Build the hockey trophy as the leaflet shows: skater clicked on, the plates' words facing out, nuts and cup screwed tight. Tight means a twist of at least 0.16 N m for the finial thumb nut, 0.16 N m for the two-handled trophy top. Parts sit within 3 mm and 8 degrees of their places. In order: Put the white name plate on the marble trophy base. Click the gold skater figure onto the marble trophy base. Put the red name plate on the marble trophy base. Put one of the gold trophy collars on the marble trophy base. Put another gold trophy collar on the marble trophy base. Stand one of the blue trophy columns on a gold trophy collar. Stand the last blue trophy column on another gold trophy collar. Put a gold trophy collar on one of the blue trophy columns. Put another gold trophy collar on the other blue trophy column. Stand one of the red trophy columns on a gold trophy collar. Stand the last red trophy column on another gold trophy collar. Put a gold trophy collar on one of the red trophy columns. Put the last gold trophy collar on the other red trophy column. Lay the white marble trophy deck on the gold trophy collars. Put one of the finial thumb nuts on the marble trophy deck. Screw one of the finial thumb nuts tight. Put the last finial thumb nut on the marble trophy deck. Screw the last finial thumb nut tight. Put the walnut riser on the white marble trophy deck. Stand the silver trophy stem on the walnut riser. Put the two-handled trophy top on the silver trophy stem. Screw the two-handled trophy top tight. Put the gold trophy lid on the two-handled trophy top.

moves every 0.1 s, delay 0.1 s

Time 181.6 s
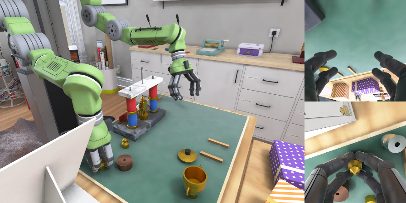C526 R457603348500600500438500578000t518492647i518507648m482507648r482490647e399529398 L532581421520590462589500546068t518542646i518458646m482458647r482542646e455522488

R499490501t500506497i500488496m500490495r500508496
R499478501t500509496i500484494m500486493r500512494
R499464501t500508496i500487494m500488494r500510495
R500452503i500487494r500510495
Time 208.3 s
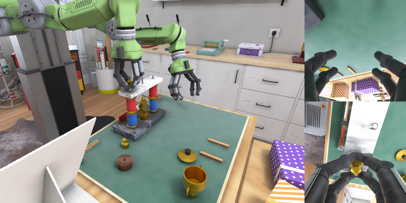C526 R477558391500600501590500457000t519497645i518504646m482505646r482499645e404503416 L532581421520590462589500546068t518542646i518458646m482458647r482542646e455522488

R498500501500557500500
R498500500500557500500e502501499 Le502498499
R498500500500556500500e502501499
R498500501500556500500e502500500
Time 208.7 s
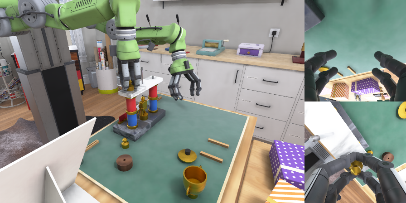C526 R478558391500600500526500404000t519497645i518503646m482505646r482499645e404503417 L533581421520590462589500546068t518542646i518458646m482458647r482542646e455521488

R498500501499556500500t499507497e502498500
R498500501500557500500e502498500
R498500501500553500500
R497500501500533500500m500488494
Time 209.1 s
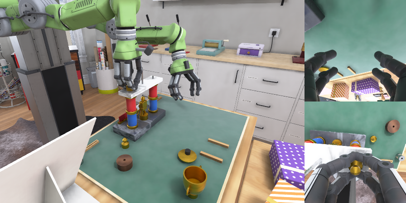C526 R478558391500600500445500417000t519497646i518503646m482505646r482498645e404503417 L532581421520590462589500546068t518542646i518458646m482458647r482542646e455521488

R498500501500511500500
hold
R498500501t499507497i500491496m500490496r500509496
Rt499505498i500494497m500493497r500507497
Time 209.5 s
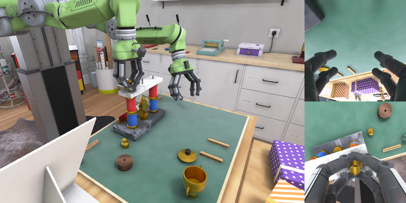C526 R478558391500600500423500437000t519497646i518503646m482504646r482498646e404502417 L532581421520590462589500546068t518542646i518458646m482458647r482542646e455521488

R498500501500498500500t499501499i500498498m500497498r500502498
R498501501500495500500t499493500i500506500m500506500r500494500
R498500501500482500500t499488501i500512501m500512501r500488501
R498500501500466500500t499487501i500513501m500513501r500487501
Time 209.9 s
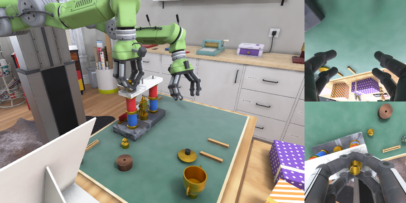C526 R478558391500600500425500434000t519496645i518504645m482504645r482496645e404502417 L532581421520590462589500546068t518542646i518458646m482458647r482542646e455521488

R498500501500454500500t499490501i500512501m500512501r500488501
R498501501500447500500t500496500i500506500m500505500r500494500
R499501500500444500500t501500500i500501500m500501500r500499500
R499501500500443500500t500502500
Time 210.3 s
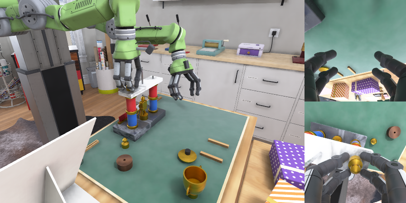C526 R477558391500600500479500402019t518482647i518517646m482517646r482483646e404504417 L532581421520590462589500546068t518542646i518458646m482458647r482542646e455521488

R500500500500443500500
R499501500500443500500m500499500
R499501501501444500500
R498500501500444500500
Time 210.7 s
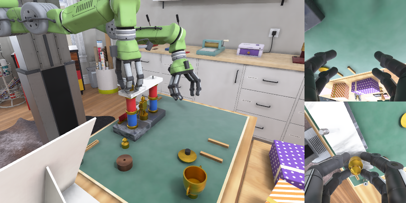C526 R477558391500600500561500421016t518484647i518516646m482517646r482484646e405508416 L532581421520590462589500546068t518542646i518458646m482458647r482542646e455521488

R498500500500443500500
R499501500500444500500
R499501500500444500500
R499500500500444500500
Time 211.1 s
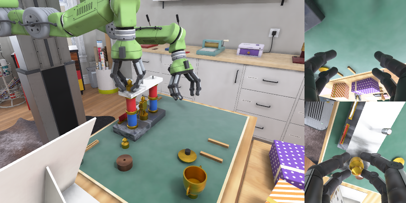C526 R477558391500600500600500494016t518484647i518516646m482516646r482484646e405511416 L532581421520590462589500546068t518542646i518458646m482458647r482542646e455521488

R499501501500443500500
R499501500500443500500
R499500501500444500500
R499500500500444500500
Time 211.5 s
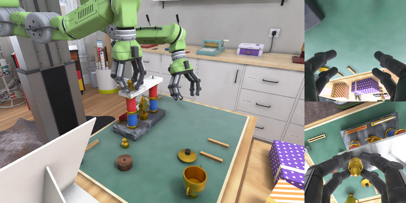C526 R477558391500600500570500572016t518484647i518516646m482516646r482484646e406515416 L532581421520590462589500546068t518542646i518458646m482458647r482542646e455521488

R499501500500444500500
R499501500500443500500
R499500501500443500500e503500500
R498500501500444500500e500495500 Le501502499
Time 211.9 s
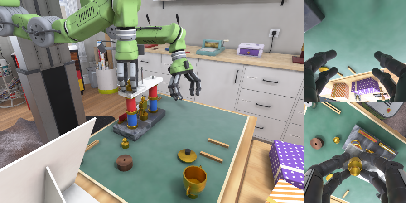C526 R477558391499600500491500600016t518484647i518516646m482516646r482484646e408518415 L532581421520590462589500546068t518542646i518458646m482458647r482542646e455521488

R498501501500444500500
R498501501500443500500e502502500
R499499500500443499500e502499500
R499501500500443499500e501499500
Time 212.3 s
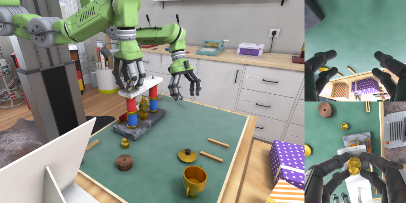C526 R477558391499600500419499559016t518484647i518516646m482516646r482484646e407518416 L532581421520590462589500546068t518542646i518458646m482458647r482542646e455522488

R499501500500444500500
R499501500500448500500
R499500500500467499500
hold
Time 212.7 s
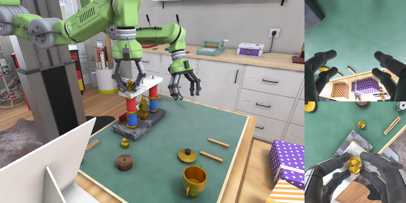C526 R477558391499600500402499479016t518484647i518516646m482516646r482484646e408519416 L532581421520590462589500546068t518542646i518458646m482458647r482542646e455522488

hold
hold
R499501501500501500500t500505500i500496500m500496500r500504500
R499501501500502500500
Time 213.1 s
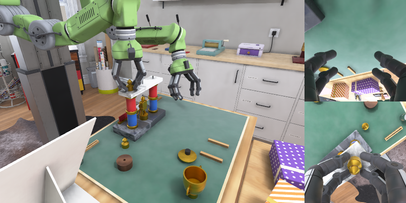C526 R477558391500600500405500470016t518484647i518516646m482516646r482484646e408520415 L532581421520590462589500546068t518542646i518458646m482458647r482542646e455522488

R499500500500503500500t500505500m500496500r500505500
R499500500500505500500t501500500i500496500m500496500r500505500
R498500500500518500500i500496500m500496500r500505500
R498501501500534500500m500496500r500505500
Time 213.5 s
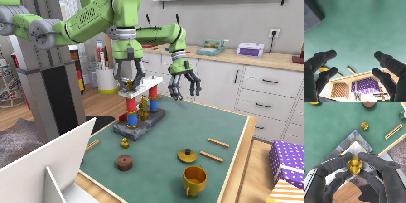C526 R477558391500600500403500478008t519488647i518512646m482511646r482489647e408520415 L533581421520590462589500546068t518542646i518458646m482458647r482542646e455522488

R498501500499546500500t500499500i500496500m500495500r500505500
R498501500500553500500i500496500m500495500r500504500
R499501500500555500500t499501500i500500501m500499500r500501500
R499501500500556500500t500506498i500496498m500495497r500505497
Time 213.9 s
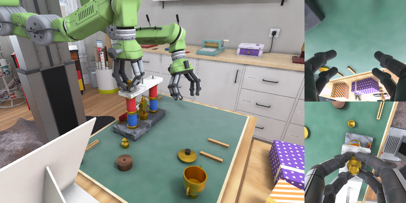C526 R477558391500600500412500547005t519487647i518507646m482508647r482494647e407516416 L532581421520590462589500546068t518542646i518458646m482458647r482542646e455522488

R499501499500556500500t500509497i500491496m500490495r500510495
R499501499500556500500t500510496i500489494m500487494r500512494
R498500499500557500500
R498500500500556500500i500490495m500486494r500512494
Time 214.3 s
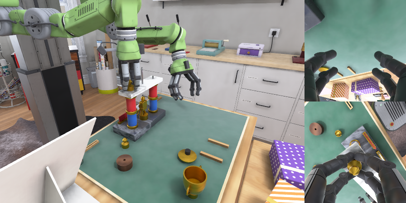C526 R478559391499600500477500597000t519492645i518505645m482507646r482496646e406511416 L533581421520590462589500546068t518542646i518458646m482458647r482542646e455522488

R497500500500556500500r500510495
R497500500500556500500t500507497
R497500500500556500500
R497500500500556500500
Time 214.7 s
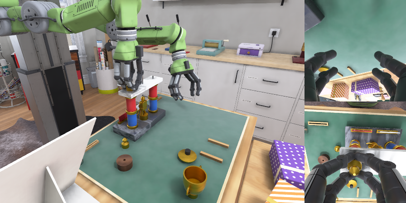C526 R478559391500600500559500581000t519493645i518505645m482506646r482498645e405506416 L533581421520590462589500546068t518542646i518458646m482458647r482542646e455522488

R496500500500557500500i500490495
R497500501500557500500r500510495e501496499
R497500501500556500500e501500499
R497500501500556500500e501501499
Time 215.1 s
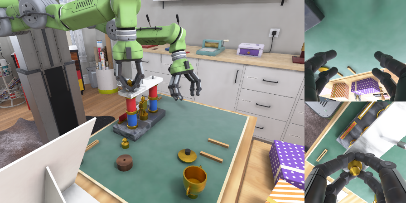C526 R478559391500600500600500508000t519493645i518506645m482506646r482498645e404503416 L533581421520590462589500546068t518542646i518458646m482458647r482542646e455522488

R497500501500556500500i500489495e501500499
R497500502500556500500e501499499
R497500502500556500500e501501499 Le502497498
R497500501500557500500
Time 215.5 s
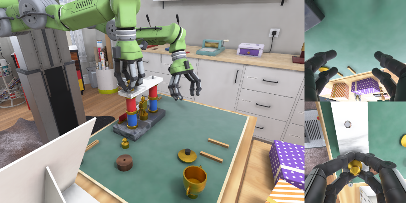C526 R478559391500600500572500431000t519493645i518506645m482508647r482498645e404503417 L533581421520590462589500546068t518542646i518458646m482458647r482542646e455522488

R498500501500556499500
R498500502500556499500
R498500502501556500500
R498500502501556500500
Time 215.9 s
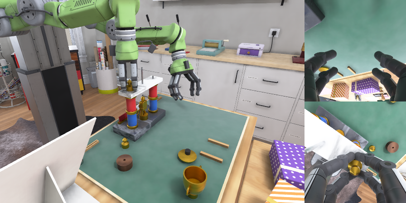C526 R477559391500600500495500400000t519493645i518506645m482507646r482498645e404501417 L532581421520590462589500546068t518542646i518458646m482458647r482542646e455522488

R498500502500557500500
R498500502500553500500
R499500502500533500500r500511495
Re502521499
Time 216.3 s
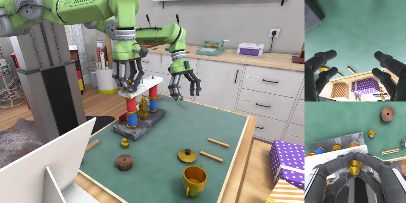C526 R477559391500600500426500433000t519493645i518505645m482508647r482497645e404497417 L532581421520590462589500546068t518542646i518458646m482458647r482542646e455522488

hold
hold
Rt499505498i500491496m500488494r500509496
R499500502500495500500t499499500i500499499m500496497r500500499e501508499 Le502498499
R499500502500481500500t499492501i500508501m500506499r500490501
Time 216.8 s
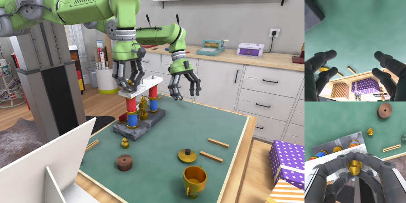C526 R477559391500600500423500436000t519493645i518506645m482508647r482497645e404497417 L532581421520590462589500546068t518542646i518458646m482458647r482542646e455522488

R499500502500466499500t499491501i500511501m500509500r500487501
R499500501500454499500t499490501i500511501r500488501
R498501501500446500500i500508501r500492501
R499501501500443500500t500499500i500503500r500497500
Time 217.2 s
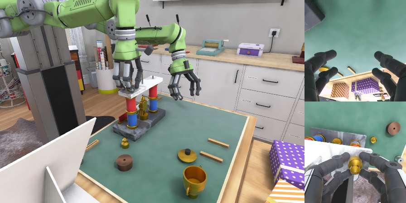C526 R477558391501600500469500405018t518483647i518516646m482516646r482485646e404501417 L532581421520590462589500546068t518542646i518458646m482458647r482542646e455522488

R499501500500443500500r500499500
R499501500500444500500i500499500
R499501500500444500500
R498501500500443500500
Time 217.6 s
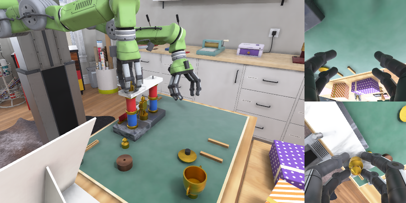C526 R477559391500600500552500414019t518483647i518518646m482517647r482483646e404504417 L532581421520590462589500546068t518542646i518458646m482458647r482542646e455522488

R498501500500444500500
R499501500500444500500
R499500501500444500500
R499500501500443500500
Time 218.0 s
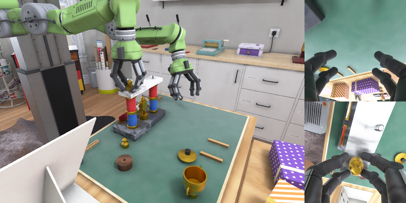C526 R477559391500600500599500483019t518483647i518517647m482516647r482483646e405508416 L532581421520590462589500546068t518542646i518458646m482458647r482542646e455522488

R499501500500443500500
R499501500500444500500
R499500501500444500500
R499500501500443500500
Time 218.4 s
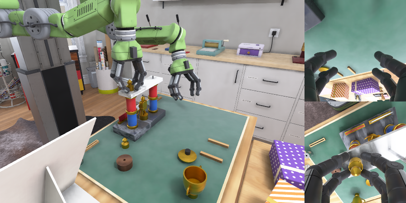C526 R477559391500600501577500564019t518483647i518517647m482517647r482483646e405511416 L532581421520590462589500546068t518542646i518458646m482458647r482542646e455522488

R499501500500443500500
R499501500500444500500
R499500500500444500500
R499500501500443500500
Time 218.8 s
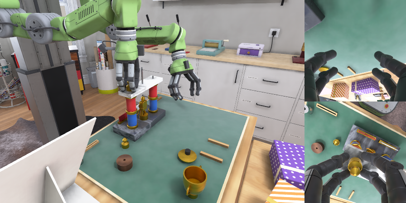C526 R477559391499600501502500600019t518483647i518517647m482517647r482483646e407515416 L532581421520590462589500546068t518542646i518458646m482458647r482542646e455522488

R498501501500444500500
R498501500500444499500e501502500
R499501500500443499500
R499501501500444500500e503500500
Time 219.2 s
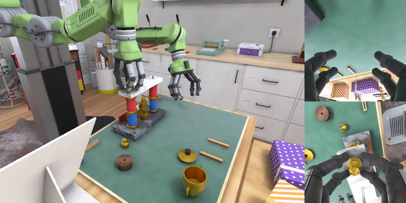C526 R477559391500600500426500567019t518483647i518517647m482517647r482483646e407518416 L532581421520590462589500546068t518542646i518458646m482458647r482542646e455521488

R499500501499444500500e501497500 Le501502499
R499500500499443500500
R499501500500447500500
R499500500500467499500
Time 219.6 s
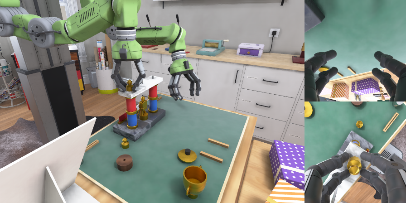C526 R477558391500600499401499488019t518483646i518517647m482517647r482483646e407518416 L532581421520590462589500546068t518542646i518458646m482458647r482542646e455522488

hold
R498501501500499500500
hold
R499501500500501500500t500503500i500497500m500497500r500502500
R499501500500505500500t500505500i500495500m500495500r500504500
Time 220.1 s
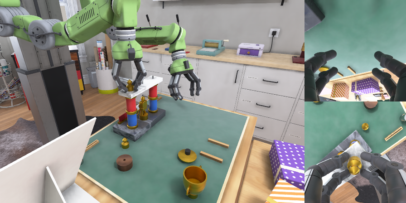C526 R477559391500600499405500470019t518483646i518517647m482517647r482483646e407520416 L532581421520590462589500546068t518542646i518458646m482458647r482542646e455522488

R499500500500511500500i500495500r500504500
R499501501500516500500t500505500i500495500m500495500r500504500
R499501501500520500500t500505500i500495500m500495500r500504500
R499500500500528500500t500502500i500495500m500495500r500504500
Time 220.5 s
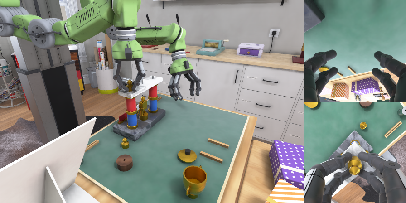C526 R477559391500600499401500484008t518488647i518512647m482512647r482487646e407519416 L532581421520590462589500546068t518542646i518458646m482458647r482542646e455522488

R498501500500536500500t500499500i500495500m500495500r500504500
R498501501500540500500i500494500m500495500r500505500
R499501501500540500500i500499500r500505500
R499501500500540500500t500506498i500494497m500493497r500506498
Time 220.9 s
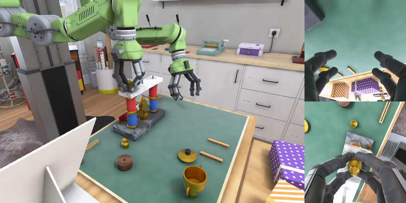C526 R477559391499600500406500534003t518488647i518507647m482507647r482491647e407516416 L532581421520590462589500546068t518542646i518458646m482458647r482542646e455522488

R499501500500540500500t500515493i500482489m500481489r500517490
R499501500500540500500t500522489i500474483m500472482r500526483
R499500500500540500500t500518491i500478486m500475485r500523486
R499499500499540500500t500516491i500478486m500473483r500525485
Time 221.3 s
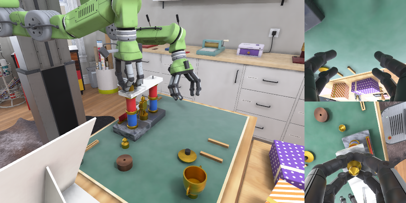C526 R477559391499600500442499582000t519494645i518501644m482505646r482494645e406513416 L532581421520590462589500546068t518542646i518458646m482458647r482542646e455522488

R498499499499540500500t500518490i500476485m500474483r500526484
R498499499500540499500t500520488i500474483m500472481r500527482
R498499499500540499500
R497499499500540500500
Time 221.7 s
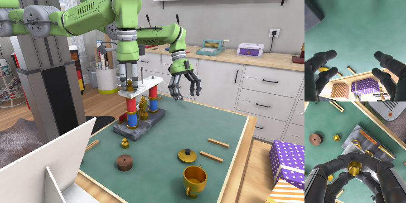C526 R478559392499600500499500600000t519494645i518501644m482502645r482496644e405509416 L533581421520590462589500546068t518542646i518458646m482458647r482542646e455522488

R497499499500540500500t499520489
R497499500500540500500r500526483
R497499500500540500500e501494499
R497499500500540500500r500526483
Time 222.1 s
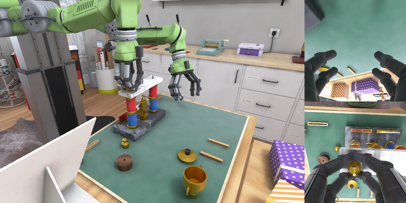C526 R478559391500600500557500582000t519494645i518500643m482503645r482497644e405506416 L533581421520590462589500546068t518542646i518458646m482458647r482542646e455522488

R497499500500538500500t499521488m500470480
R497499500500523500500
R497500501500508500500i500473482
Rm500469479r500526483
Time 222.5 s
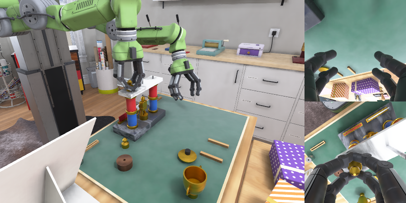C526 R478559391500600501589500545000t519494646i518500644m482504646r482498644e405504416 L533581421520590462589500546068t518542646i518458646m482458647r482542646e455522488

hold
R497500501500501500500
R497499501500513500500
R497500501500526500500t500522487m500468479e501502499 Le502498498
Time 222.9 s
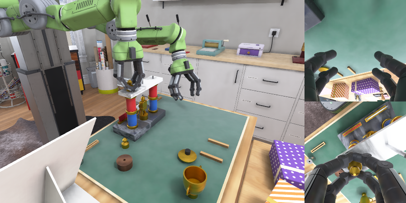C526 R478559391500600501591500542000t519493646i518500644m482504646r482498644e404503416 L533581421520590462589500546068t518542646i518458646m482458647r482542646e455522488

R497500501500531500500
R497500501500532500500
R497500501500533500500
R497500501500533500500
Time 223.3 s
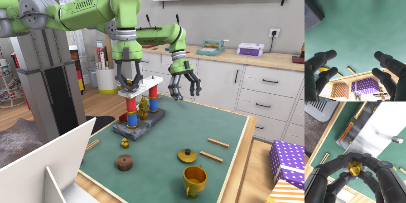C526 R478559391500600500600500500000t519493646i518500643m482505646r482499644e404503417 L533581421520590462589500546068t518542646i518458646m482458647r482542646e455522488

R497500501500533500500
R497500501500530500500
R498500501500519500500i500474483
hold
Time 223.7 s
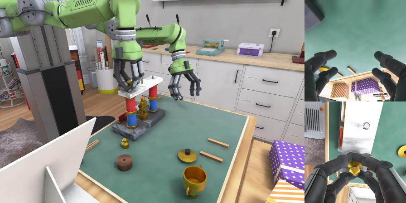C526 R477559391500600500588500453000t519492647i518499643m482505647r482499643e404500417 L533581421520590462589500546068t518542646i518458646m482458647r482542646e455522488

Rm500467478
hold
hold
hold
R498500501501514499500m500466477r500526483e502504499 Le502498499
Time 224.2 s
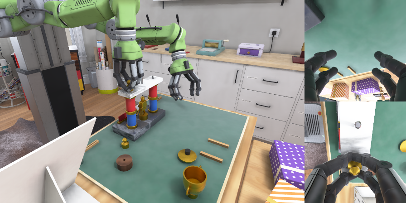C526 R477559391500600500586500448000t519492647i518499643m482506647r482498643e404500417 L532581421520590462589500546068t518542646i518458646m482458647r482542646e455522488

R498500501501528499500e502510499 Le502497499
R499500501500533500500
R498500501500534500500
R498500501500534500500
